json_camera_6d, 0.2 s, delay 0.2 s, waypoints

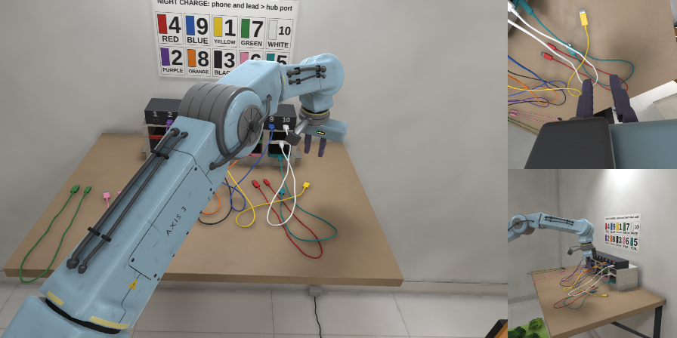R 138 -51 856, 0 75 66, 92 26 -30, 23. Camera 609, 5 -83 -56
{"arm": {"position": [0.138, -0.051, 0.856], "rotation": [0.401, -0.608, 0.685, 0.916, 0.264, -0.302], "gripper": 0.023}}

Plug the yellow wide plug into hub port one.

{"arm": {"position": [0.137, -0.052, 0.856], "rotation": [0.408, -0.635, 0.656, 0.913, 0.267, -0.309], "gripper": 0.023}}
